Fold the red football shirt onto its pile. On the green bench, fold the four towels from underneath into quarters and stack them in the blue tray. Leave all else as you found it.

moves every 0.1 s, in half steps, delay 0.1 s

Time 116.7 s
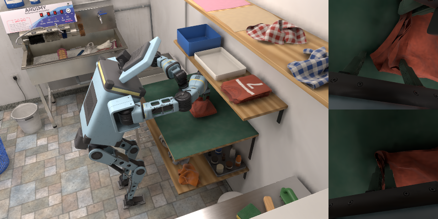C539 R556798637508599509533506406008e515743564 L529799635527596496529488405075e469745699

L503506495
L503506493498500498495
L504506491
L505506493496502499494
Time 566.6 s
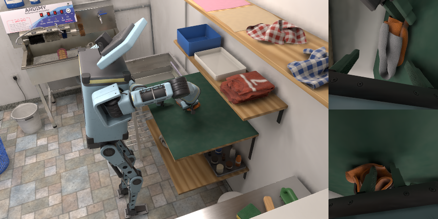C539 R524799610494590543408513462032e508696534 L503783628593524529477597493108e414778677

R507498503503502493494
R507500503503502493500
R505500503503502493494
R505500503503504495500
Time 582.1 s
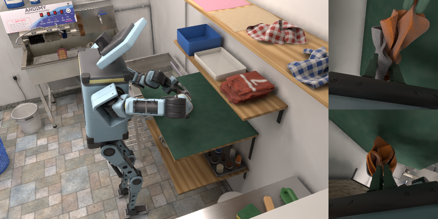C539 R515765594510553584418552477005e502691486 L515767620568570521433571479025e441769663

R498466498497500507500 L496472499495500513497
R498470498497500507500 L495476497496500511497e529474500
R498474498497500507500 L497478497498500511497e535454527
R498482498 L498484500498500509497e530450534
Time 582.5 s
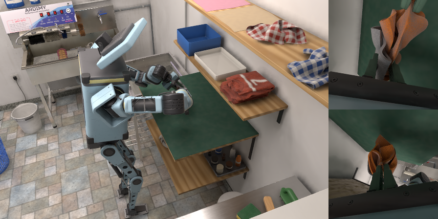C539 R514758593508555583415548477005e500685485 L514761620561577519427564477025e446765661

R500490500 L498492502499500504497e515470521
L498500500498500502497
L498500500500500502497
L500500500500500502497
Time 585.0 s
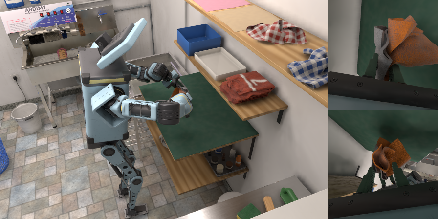C539 R514756583507552585414547479040e493689471 L514759620559578519425562476024e450758666

R504516454511500502500 L498500500500500500497
R504516454511500502500
R503514460510500500500 L500500500498500500497
R503512469508500500500
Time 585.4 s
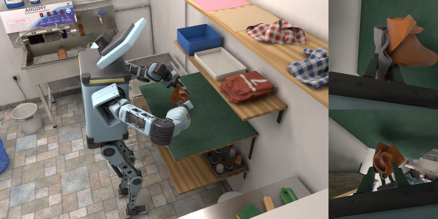C539 R515759573507544589414548483040e485704458 L514759620559578519425562476024e450758666

R502506481 L500500500500500502497
R501502494502500500500 L500500500500500502497
hold
hold
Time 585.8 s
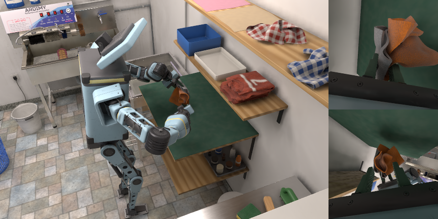C539 R515760569507541591414549485044e481710454 L514759620559579519425562476024e450758666

L500500500500500500497
hold
R500500500 L498500500500500500497
hold
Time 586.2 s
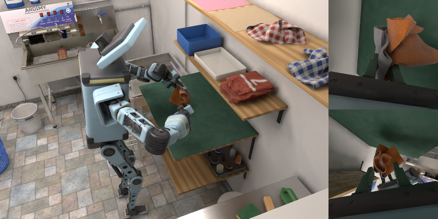C539 R515760569507541591414549485044e481710454 L514759620559578519425562476024e450758666

L500500500500500502497
hold
hold
hold
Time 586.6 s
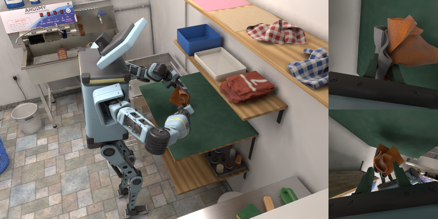C539 R515760569507541591414549485044e481710454 L514759620559579519425562476024e450758666

hold
hold
hold
hold
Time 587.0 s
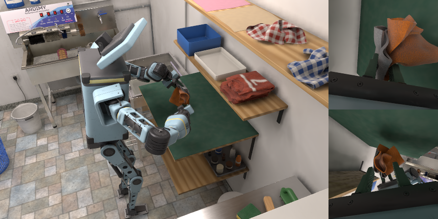C539 R515760569507541591414549485044e481710454 L514759620559579519425562476024e450758666

hold
hold
hold
B498500500
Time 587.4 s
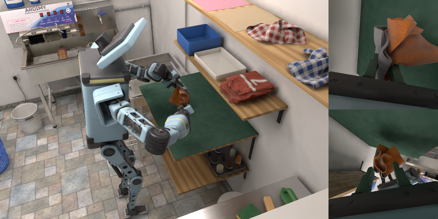C539 R515760569507541591414549485044e481710454 L514759620559579519425562476024e450758666

B497500500
B495500500
B494500500
B492500500
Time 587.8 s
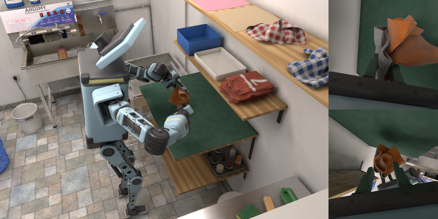C539 R514760568507541591414549485044e480710453 L513759620559579519425562476024e449758665

B491500500
B491500500
B490500500
B490500500
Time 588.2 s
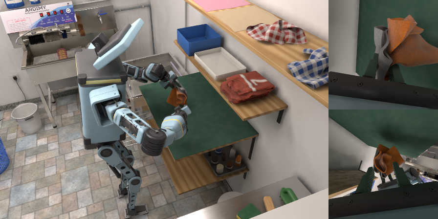C539 R511760567507541591414549485044e476710452 L509759619559579519425562476024e446758664

B490500500
B490500500
B490500500
B491500500
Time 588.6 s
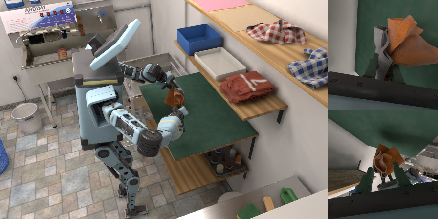C539 R506760566507541591414549485044e472710451 L505759617559579519425562476024e441758663

B492500500
B494500500
B495500500
B496500500
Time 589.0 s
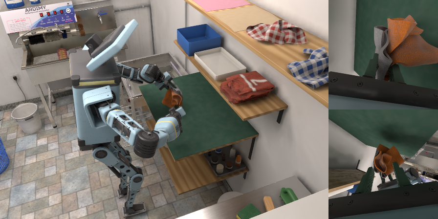C539 R503760565507541591414549485044e469710450 L502759616559579519425562476024e438758662

hold
B497500500
B489500500
B478500500
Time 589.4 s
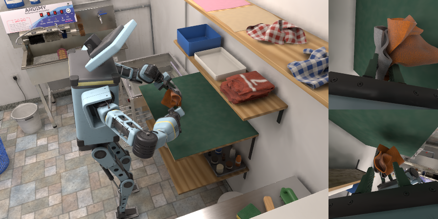C539 R502760565507541591414549485044e467710450 L501759616559579519425562476024e437758661

L491496498500500500497 B471500500
L491496496500500498497 B475500500
L498498498
L509504504498500502497
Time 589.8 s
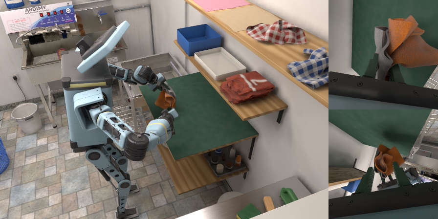C539 R491760561507540591414550485044e458710447 L490759612559578519426562476024e427758658

L513506505499500504497
L504504501500500502497
L493496497500500500497
L493496497
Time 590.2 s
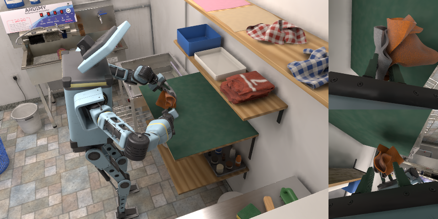C539 R493761562507541591414549485044e458710447 L492760613559579519425561476024e427758658

hold
L504502501500500500497
hold
L498500498500500500497
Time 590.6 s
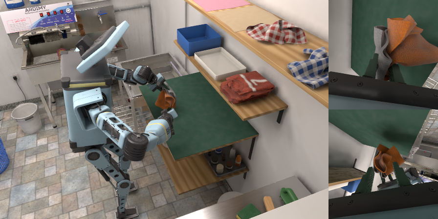C539 R492760562507541591414549485044e457710447 L491759613559579519425562476024e427758658

L498500498500500502497
hold
hold
L501500506494494501500
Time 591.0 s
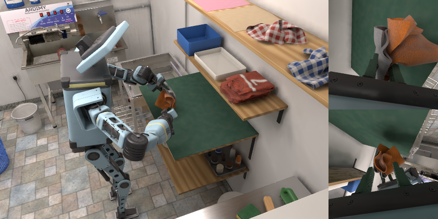C539 R492760561507541591414549485044e457710447 L491759613559579519425562476024e427758658

L501498512488486503500e498500502
L499498521482478504497e501490514
L500496527479474505497e503484524
L502498526476472503497e501484524
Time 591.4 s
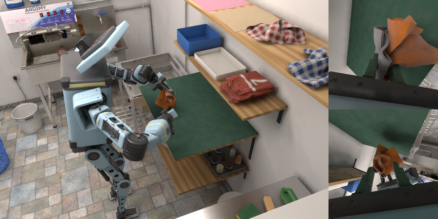C539 R492760561507540591414549485044e457710447 L491759615556581518427558464024e427758659

L501496524476470503497e500484520
L501496522479468505497e502478520
L500498520479466507497e506474519
L502498520481466506497e506476519
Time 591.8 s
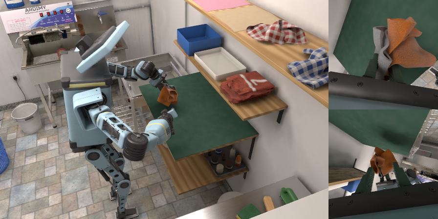C539 R492760561507541591414549485044e457710447 L491758621550585516436549440024e427754664

L502498518481466506497e506478517
L502496516480466504497e505482515
L502496516480466504497e503484514
L502498518481466506497e501486512
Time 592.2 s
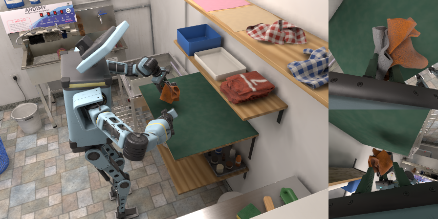C539 R492760561507541591414549485044e457710447 L492758625542589515452536420024e428749668

L502496518480466504497e500488510
L502498516480466504497e498492511
L499500515480466504497e499488515
L499496513482466504497e500478518
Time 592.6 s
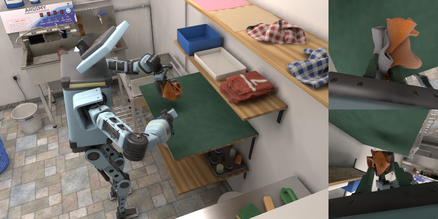C539 R492760561507541591414549485044e457710447 L492758628535593512473523406024e429746671

L500498510486464503497e500472520
L500498508488464501497e501468522
L498500509486462501497e499470523
L498500509486462501497e499472521
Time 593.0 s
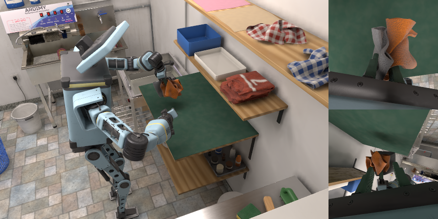C539 R492760561507540591414549485044e457710447 L492757631530595511498512401024e429740675

L500498508488462501497e499468521
L498498509488464501497e499468521
L498498509488464501497e497468521
L498500509486462501497e496466519
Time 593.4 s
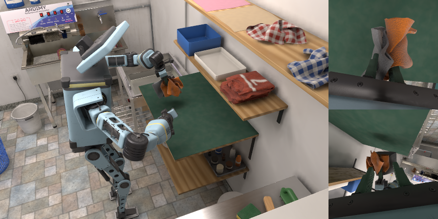C539 R492760561507541591414549485044e457710447 L491757633527596510526503403024e429734679

L500498508486462501497e494464520
L499498506488462501497e496466517
L497500505487462499497e495478513
L497500505487462499497
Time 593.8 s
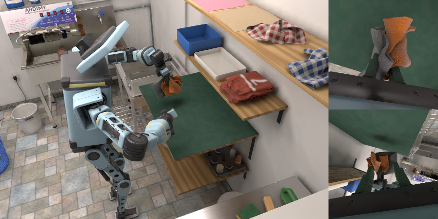C539 R492760561507541591414549485044e457710447 L491757634524597508551495414024e428726683

L499500504489462496497
L498502502491462496497e497504503
L498502502491462496497e496488509
L498500502490462494497
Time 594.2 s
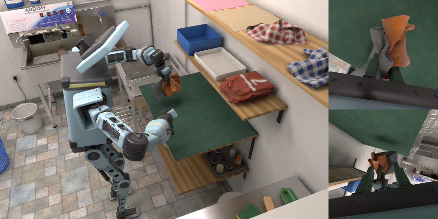C539 R492760561507541591414549485044e457710447 L491757635524597507572487432024e427726684

L497500503490462494497
L498502500491462496497
L498502502491462496497
L498502502489462496497e496506501
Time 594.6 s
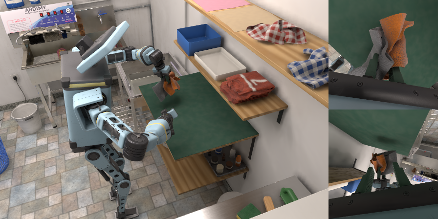C539 R492760561507541591414549485044e457710447 L490757636525596508588481456023e426726685

L498502502488462494497
L498502500490462494497
L496504501490462494497
L498502500490462492497
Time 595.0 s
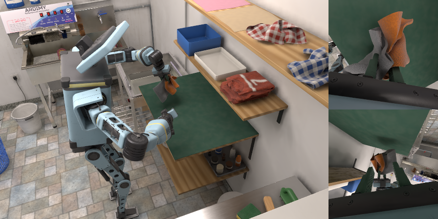C539 R492760561507541591414549485044e457710447 L490758636527596508595475483023e425728685

L500504500490462490497
L500506500490462490497
L498504500490464492497
L498504498492470494497e498506500
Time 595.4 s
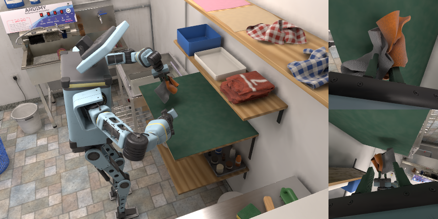C539 R492760561507541591414549485044e457710447 L490759636531595509594469511023e424732685

L500502500495478495497
L500500500497488497497
L500500500500496498497
L500500500500498500497
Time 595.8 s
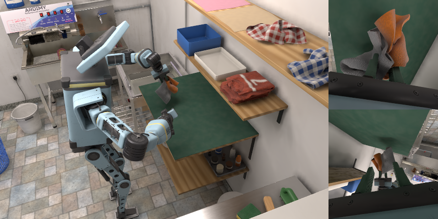C539 R492760561507541591414549485044e457710447 L489760636532594510590466528023e424733685

L500500500500498500497
L500498500500500500497
L500498500500500500497
L500500500
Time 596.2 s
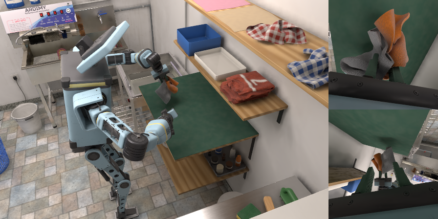C539 R492760561507541591414549485044e457710447 L489760636532594510590466527023e424733685

L500500500500498498497
L500500500500498498497
hold
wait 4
L498506498
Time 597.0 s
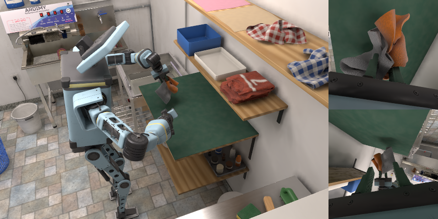C539 R492760561507541591414549485044e457710447 L489760636533594511590465528023e424733685

L497512497500500498500
L497520495501500494497
L494524493502498491500
L492526494502498491500
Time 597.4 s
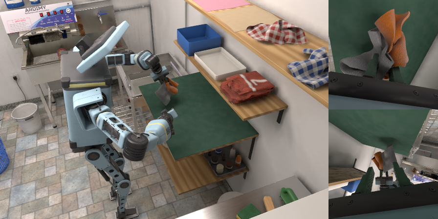C539 R492760561507541591414549485044e457710447 L489763635535593511589463527023e423735686

L493526495500498492500
L490526500502500491500
L486522503504500491500
L485520505504498489500
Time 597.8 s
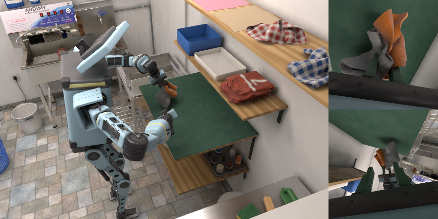C539 R492760561507541591414549485044e457710447 L487769635541590513587457526023e420739687

L485522505501498487500
L483522506502500489500
L483520508504500489497
L485520505504500489497e476508514
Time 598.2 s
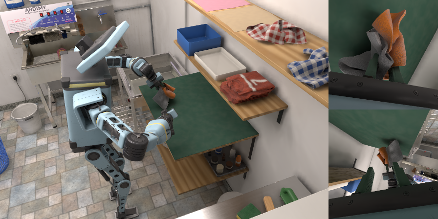C539 R492760561507541591414549485044e457710447 L483773636547587515583450526023e415742689

L483520506504498489497
L483520506503498487497e471524507
L481522506504500489497e466538502
L480518504504500489497e465542498
